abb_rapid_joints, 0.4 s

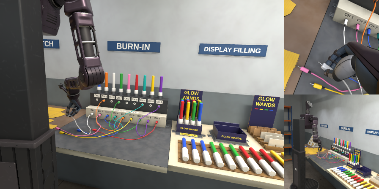R joints -4 15 -43 95 0 -67 78, 290 -13 94, -28 39 -88, 82 -38 -43, 7, tips 12 28 104, 20 48 105, 5 47 105, -8 35 48, -18 34 44. Torso joints 911. Base. Camera -577 -445 421, 98 1 -20, 2 -100 5
MoveAbsJ [-4.5,15.3,-43.0,94.8,0.2,-66.9,77.7], vmax, fine, tool0;
g_MoveTo 7.1;
Set_thumb [11.9,27.9,104.2];
Set_index [19.5,48.2,105.1];
Set_middle [4.9,47.1,105.1];
Set_ring [-8.3,34.7,47.5];
Set_little [-18.0,34.1,43.6];
Set_torso [910.8];
Set_base [0.0,0.0,0.0];

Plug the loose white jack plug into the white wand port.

MoveAbsJ [1.1,18.8,-30.8,93.1,17.7,-73.8,77.8], vmax, fine, tool0;
g_MoveTo 0.0;
Set_thumb [13.6,44.6,98.3];
Set_index [17.9,39.8,102.0];
Set_middle [4.4,38.3,100.9];
Set_ring [-8.6,34.4,48.0];
Set_little [-17.6,34.2,43.6];
